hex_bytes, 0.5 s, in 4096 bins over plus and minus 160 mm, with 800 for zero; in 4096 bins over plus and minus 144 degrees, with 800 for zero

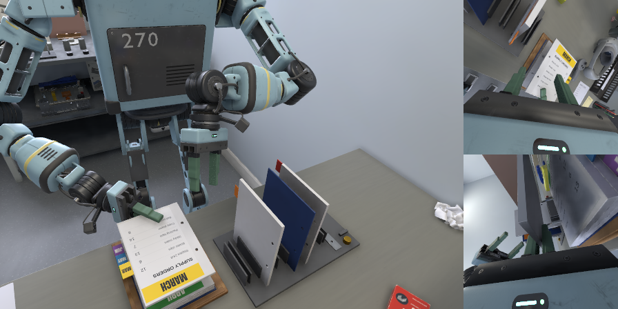R -142 558 462, 92 4 -40, -3 100 4, 7. L -32 448 480, 2 87 -49, -56 -39 -73, 58. Base. Camera 1385, 4 61 80, 100 -7 0

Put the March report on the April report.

7FF87E805800800800FFFAFF6CE67385A8F9960C2D800800800
